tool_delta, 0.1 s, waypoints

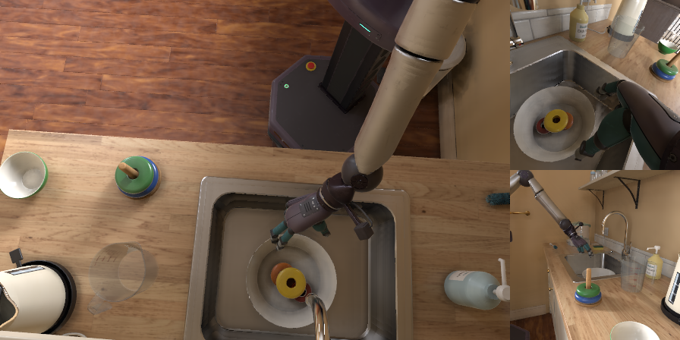R 102 879 54, 6 93 -36, -98 -2 -21, 96, tips 15 -11 123, 24 104 125, 6 105 125, -10 40 65, -22 39 59. Camera 1125, -1 97 24, 100 1 0

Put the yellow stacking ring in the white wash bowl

R476489448500501501500t500500500i500501500m500501500r500500499l500500500
